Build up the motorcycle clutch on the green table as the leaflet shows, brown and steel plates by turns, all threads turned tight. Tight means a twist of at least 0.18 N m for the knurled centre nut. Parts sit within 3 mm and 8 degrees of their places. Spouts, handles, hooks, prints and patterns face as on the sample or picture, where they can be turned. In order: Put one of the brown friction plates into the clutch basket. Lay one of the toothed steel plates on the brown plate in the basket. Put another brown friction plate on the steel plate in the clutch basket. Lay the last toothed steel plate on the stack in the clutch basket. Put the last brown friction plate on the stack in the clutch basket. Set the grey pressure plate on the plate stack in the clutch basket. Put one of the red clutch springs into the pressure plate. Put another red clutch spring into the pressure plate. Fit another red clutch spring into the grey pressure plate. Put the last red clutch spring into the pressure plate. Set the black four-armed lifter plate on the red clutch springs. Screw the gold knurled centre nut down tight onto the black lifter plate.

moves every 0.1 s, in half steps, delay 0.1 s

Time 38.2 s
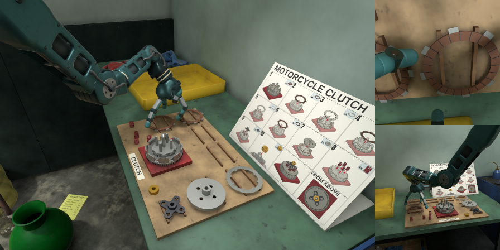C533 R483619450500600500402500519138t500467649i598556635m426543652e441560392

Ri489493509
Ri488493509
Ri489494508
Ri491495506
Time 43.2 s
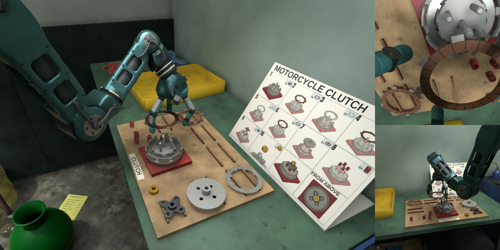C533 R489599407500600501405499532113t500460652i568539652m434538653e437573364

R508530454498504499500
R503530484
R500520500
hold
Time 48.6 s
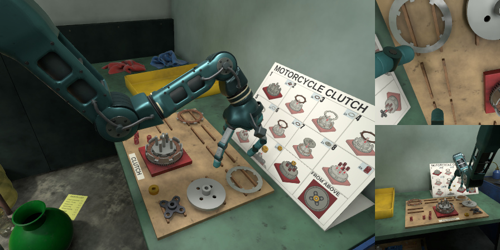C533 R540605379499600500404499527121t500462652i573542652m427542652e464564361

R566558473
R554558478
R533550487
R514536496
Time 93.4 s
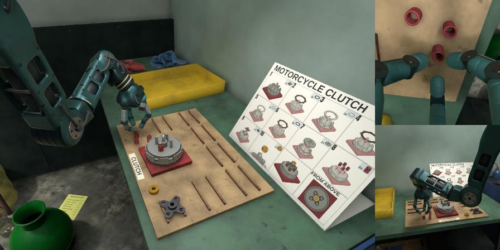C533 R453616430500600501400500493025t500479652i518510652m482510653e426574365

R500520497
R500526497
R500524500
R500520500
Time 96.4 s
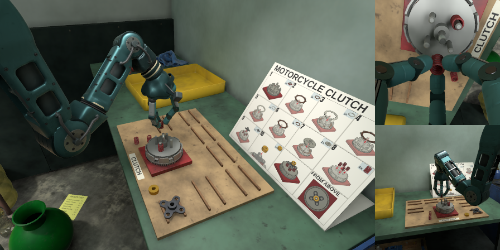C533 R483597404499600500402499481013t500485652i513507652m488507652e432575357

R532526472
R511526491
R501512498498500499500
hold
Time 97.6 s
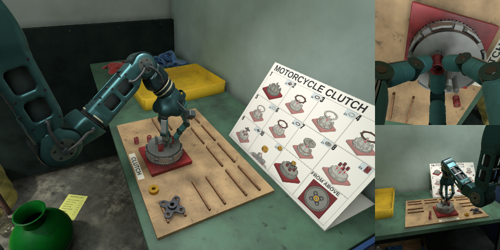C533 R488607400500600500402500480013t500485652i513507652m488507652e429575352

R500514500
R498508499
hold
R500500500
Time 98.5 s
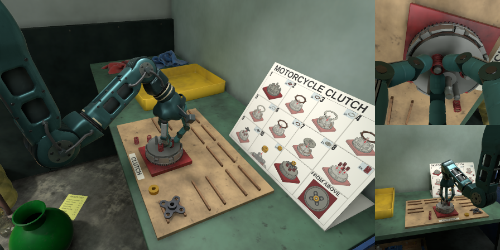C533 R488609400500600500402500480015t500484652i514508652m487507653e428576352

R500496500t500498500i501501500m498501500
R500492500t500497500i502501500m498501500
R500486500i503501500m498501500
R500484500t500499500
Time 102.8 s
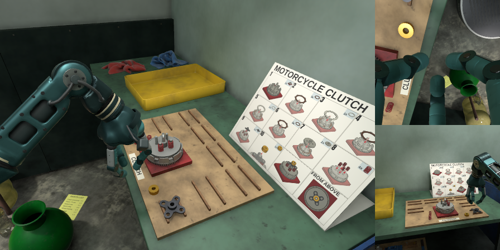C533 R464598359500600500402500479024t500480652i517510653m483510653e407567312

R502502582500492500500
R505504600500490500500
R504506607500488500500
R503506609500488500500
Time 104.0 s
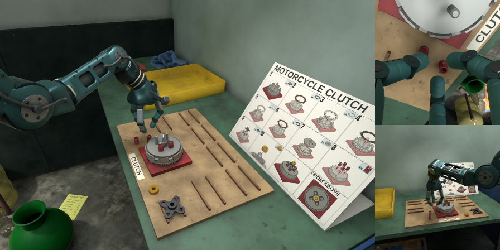C533 R466610420500600499409500458025t500480652i518510653m482510653e422546355

R501536517
R502520504
hold
hold
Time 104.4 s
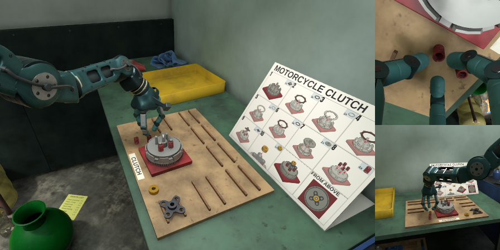C533 R466616424500600500410500457025t500480652i518510653m482510653e424543358

hold
R498510499500504500500
R498520499500506500500
R500526500500508500500
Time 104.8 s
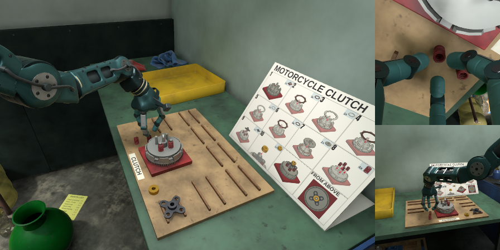C533 R466618423500600500409500459025t500480652i518510653m482510653e424543358

R500524500500506500500
R498522499
R500516500
hold
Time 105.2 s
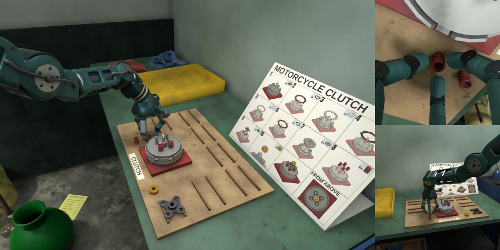C533 R466623423500600500407500462025t500480652i518510653m482510653e425540361

hold
hold
Rt500505500i495497500m505497500
hold
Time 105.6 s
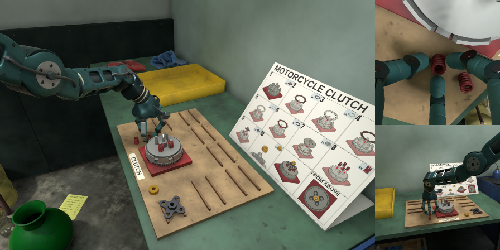C533 R466623423500600500407500462023t500481652i517510653m483510653e425539361

Rt500505500m505497500
Rt500505500i495497500m506497500
Rt500501500i498499499m502499499
Rt500504498i494496497m506496496
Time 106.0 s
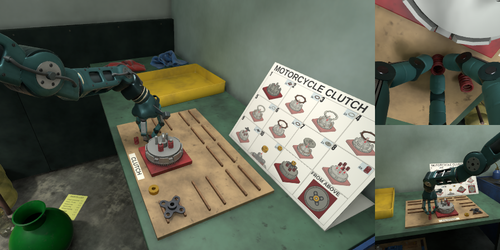C533 R466623423500600500407500462014t500485653i514508654m487508654e425539361

Rt500505497i492495495m508495495
hold
R500494500i493496496m507496496
R500484500
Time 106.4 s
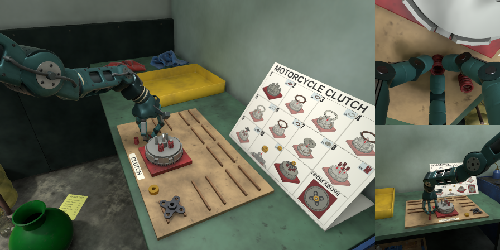C533 R466623423500600500408500462013t500485652i513508652m488507653e425540361

R501466498500502500500
R502446494500504500500
R505426488500508500500
R510412480499510502500
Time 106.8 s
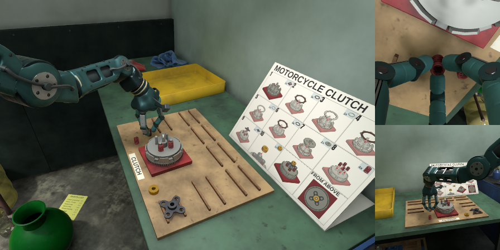C533 R467612422500600500406500465013t500485652i513508652m488507652e423545356

R518414465499512502500
R528428444500514500500
R534458431500514500500
R535490430499512502500
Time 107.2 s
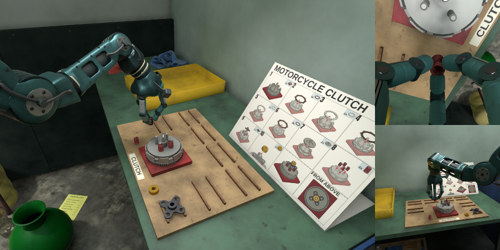C533 R472597412500600501403500474013t500485652i513508652m488507652e424550349

R529514446497508500500
R515524471
R505522491
hold
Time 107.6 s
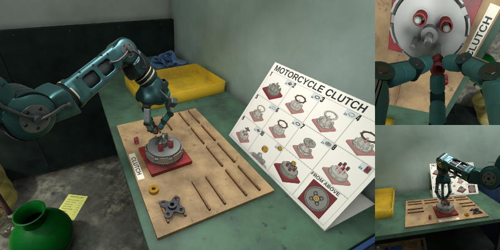C533 R475601404500600500403500477013t500485652i513508652m488507652e424553345

hold
R500500500t500505497m506496497
hold
R501504498
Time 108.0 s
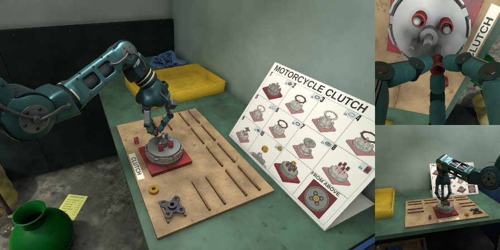C533 R475601404500600500403500477013t500485652i513508652m488507652e424553345

R501510498
R500518497
R500520500
R500520500
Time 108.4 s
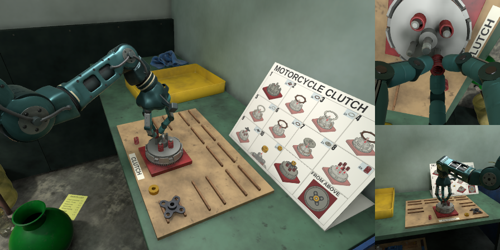C533 R476605404500600499403500477013t500485652i513508652m488507652e424553344

R500520500
R500520500503502500500
R500516500
R500510500500500500500
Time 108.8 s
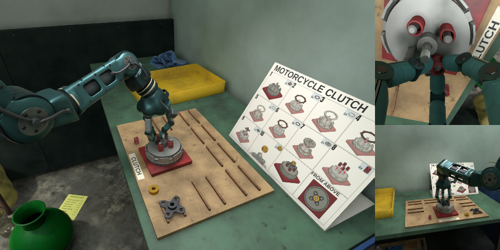C533 R476609404500600500402500478013t500485652i513508652m488507652e424553344

hold
Rt500505498i494495496
Ri494495496
Ri494495496
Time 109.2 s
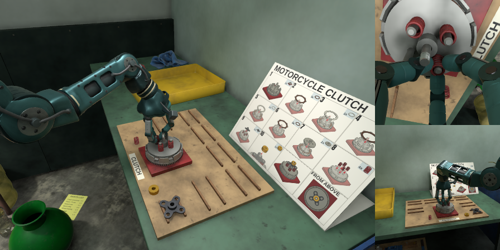C533 R476609404500600500402500478013t500485652i513508652m488507652e424553344

Rt500502499i497497499m503498499
Rt500500499i500500501m501500500
R500498500t500499500i501500500m499500500
Rt500498500i501501500m499501500
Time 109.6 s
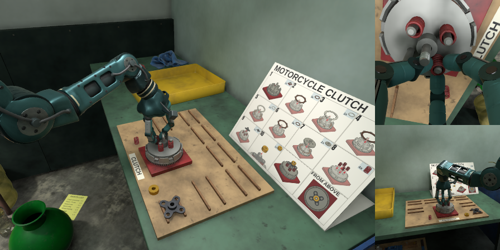C533 R476609404500600500402500478015t500484652i514508653m487508653e424553344

R500490500t500498500i502501499m498501499
R500480500t500497500i502501500m498501500
R495466506500502500500i503501500m496502500
R482454514500504500500t500498500
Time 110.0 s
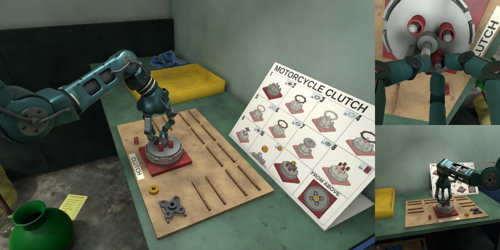C533 R475605404500600500402500479020t500481652i516509652m484509653e424553344

R464458529500510500500
R441480546500516500500t500499501
R430508556500520500500t500499501
R430534556500522500500
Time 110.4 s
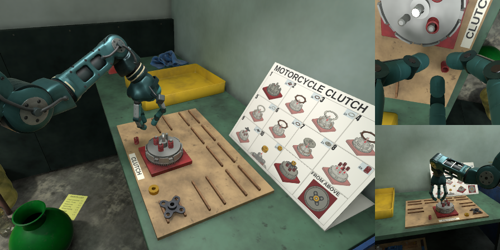C533 R464600413500600501401500489024t500480653i518510653m482510653e420550351

R442554545499522502500
R462564531500520500500
R479560518500514500500
R491544508
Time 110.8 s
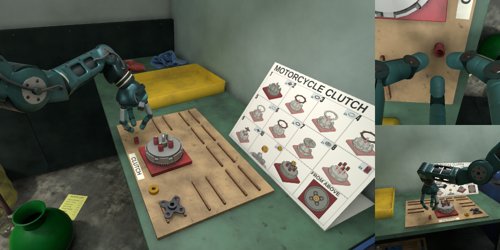C533 R455613420500600500400500503024t500479653i518510653m482510653e417545359

R497524503
R500510500
R500502500
hold
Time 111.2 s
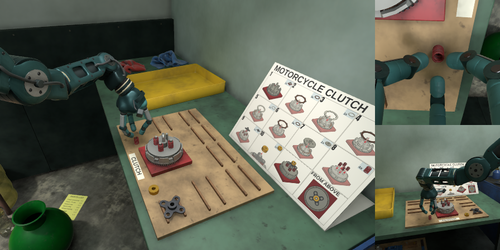C533 R455616420500600500400500503024t500479653i518510653m482510653e417544360

hold
R498510499
R498520499
R500526500
R500526503
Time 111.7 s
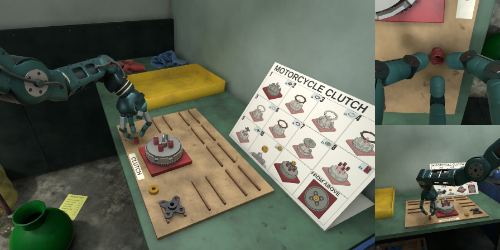C533 R455619420500600500400500503024t500479653i518510653m482510653e418542361

R500520500
R498514499
R500508500
hold
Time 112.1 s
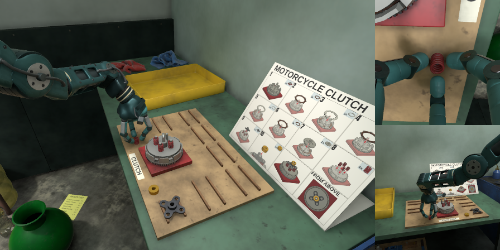C533 R454623420500600500400500503024t500479653i518510653m482510653e418541363

hold
hold
Rt500506500i495497500m505497500
hold
Rt500506500i495497500m505497500
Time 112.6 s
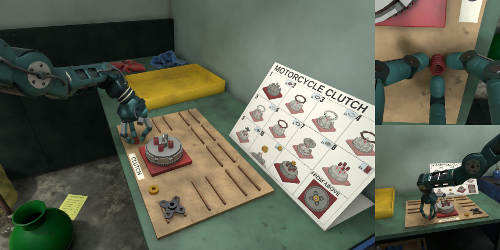C533 R455623420500600500400500503019t500482653i516509653m484509653e418540363

Rt500506500i495497500m505497500
Rt500502499i497498499m503498499
Rt500505497i493496496m507496496
R500494500t500506496i492495495m508495495
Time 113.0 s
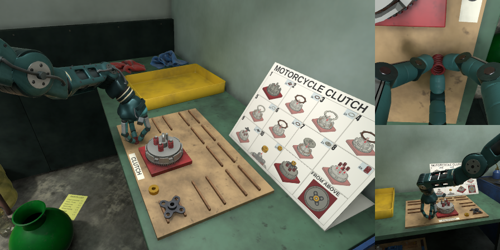C533 R455623420500600500400500503014t500485653i514508654m487508654e418540363

R500480500
R504458498500504500500m507496496
R512432495500510500500
R526412488500516500500
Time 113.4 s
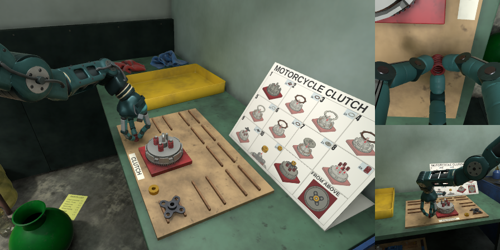C533 R455617420500600500400500505013t500486652i513508653m487507653e418544360

R540406482500522500500
R561420473500524500500
R584442465500526500500
R594472460499524502500
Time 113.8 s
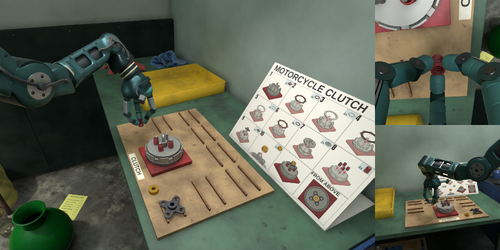C533 R465599416500600501402500521013t500486652i513508653m487507653e424543358

R595494461499522502500
R573514468498518499500
R541526483
R514526493498504499500
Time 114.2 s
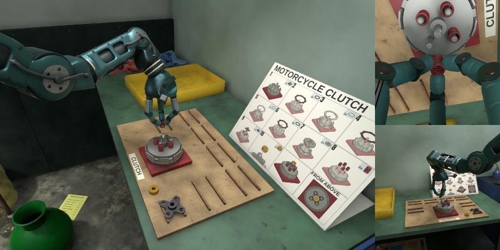C533 R483599408500600500406500535013t500486652i513508653m487507653e432539358

hold
hold
hold
hold
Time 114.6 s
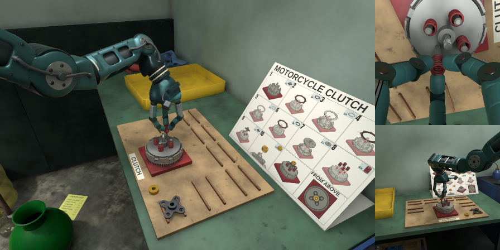C533 R484601408500600500407500536013t500486652i513508653m487507653e433538358

R500508500
R500516500
R500520500503500500500
R500520500
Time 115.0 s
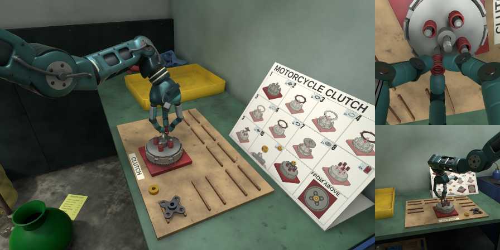C533 R484604408500600500407500536013t500486652i513508653m487507653e433538358

R498522499500500500500
R500520500
R500518500
R500514500
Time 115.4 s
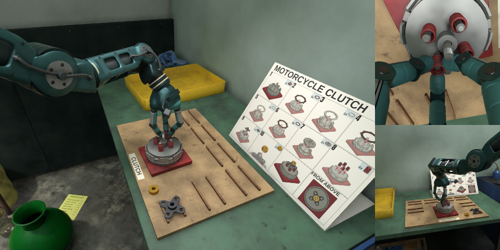C533 R484608408500600500407500536013t500486652i513508653m487507653e433537359

R500508500
hold
hold
Rt500504498i494496497m505497497
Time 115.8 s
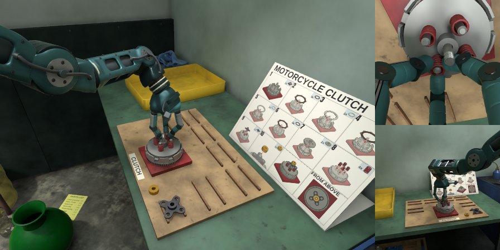C533 R484609408500600500407500536013t500486652i513508652m487507653e433537359

R502500501t500501499i498499499m502499499
Rt500499500i501500500m499500500
R500496500t500499500i501501500m499501500
R500488500t500498500i502501500m498501500
R500476500t500498500i502501500m498501500
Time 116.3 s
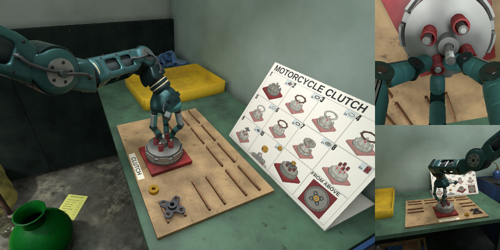C533 R484608408500600500407500536016t500484653i515508653m486508653e433537359

R500460500t500497500i503502500m497502500
R498452499t500497500i502501500
R498460499
R500474500
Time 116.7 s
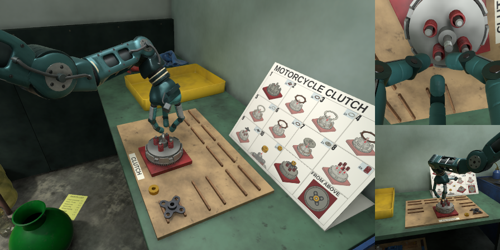C533 R484600408500600501407500536022t500481653i517510653m483510653e432539358

R500486500
hold
hold
hold
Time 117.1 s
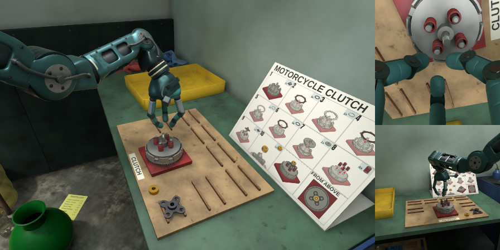C533 R484598408500600500407500536023t500480653i517510653m483510653e432539358

Rt500497501i503502501m497502501
Rt500481505i516509505m484509505
Rt500460505i536521505m464521505
Rt500448500i547527499m453527499
Rt500457495i540523495m460523495
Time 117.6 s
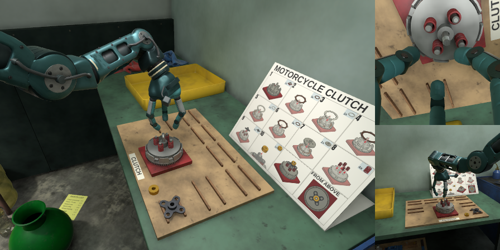C533 R484598408500600500407500536079t500451658i541524659m459524659e432539358

Rt500474494
hold
hold
hold
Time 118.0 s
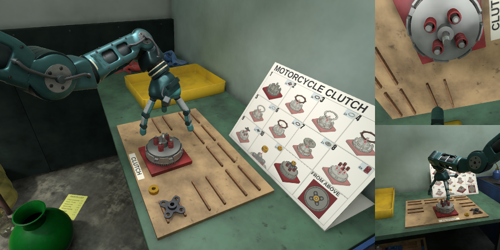C533 R484598408500600500407500536148t500416652i572542653m428542653e432539358

hold
R503502484500502500500t500505500i499499499m502499499
R506504463500506500500t500513500i494496499m506496499
R508506433500512500500t500513500i490494499m510494499
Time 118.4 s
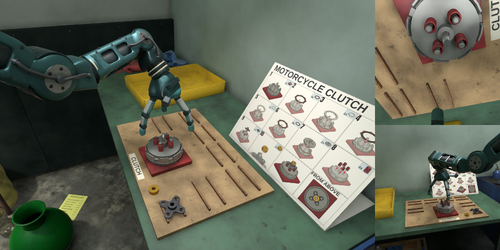C533 R484598406500600500407500537147t500419652i571541653m429541653e432542355

R513508410500516500500t500510500i490494500m510494500
R513512394500520500500t500506500i490494500m510494500
R514514390500520500500t500504500i489494500m511494500
R514518390499520502500t500504500i489494500m511494500
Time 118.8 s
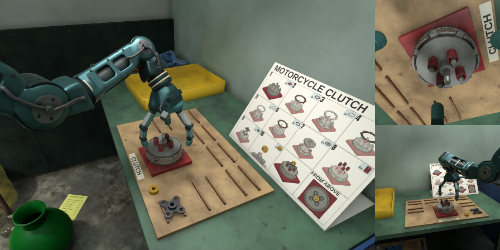C533 R487600386500600501412500548118t500432653i558534652m442534652e430552341

R514524393499520502500t500505500i489494500m511494500
R513538394497520500500t500507500i489494500m511494500
R513550400498520499500t500508500i489494500m511494500
R511560414500516500500t500509500i490494497m510494497
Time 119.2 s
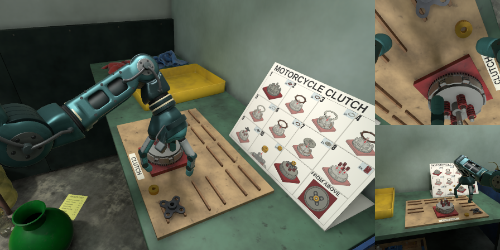C533 R490606363500600500420500561093t500439653i545526652m455526652e427559328

R510564431500510500500t500509500i490494492m510494492
R506556457t500509500i490494487m510494487
R503542481t500510499i489494487m510494487
R501522496t500512493i490494492m510494492
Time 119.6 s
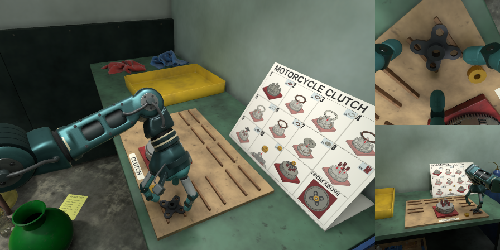C533 R491618351500600501425499566064t500451652i531518642m469518642e425561323

Rt500512489i492495497m508495497
Rt500512486i497498499m503498499
Rt500511491i497498500m503498500
Rt500509495
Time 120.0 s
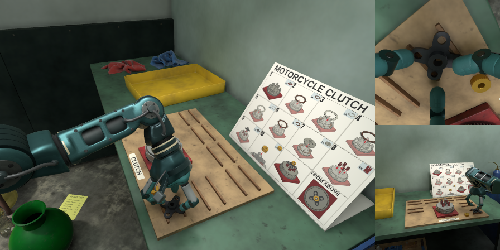C533 R491620351500600500424500566040t500467639i523513637m477513637e425561323

Rt500507499
Rt500495503i497498499m503498499
Rt500498500i492496495m508495495
Rt500503499i501500500m499500500
